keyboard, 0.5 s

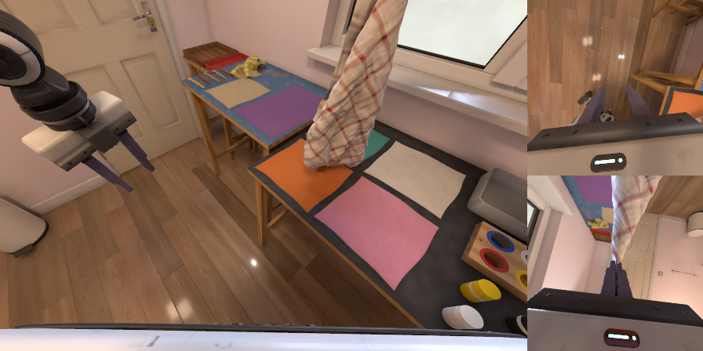R 214 -40 465, -55 45 70, -77 5 -64, 2. L -280 326 267, 0 99 13, 51 -11 85, 50. Base. Camera 1303, 0 77 63, 100 0 0

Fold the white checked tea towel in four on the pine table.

R> d5 r63 w1 i8 j5 x2
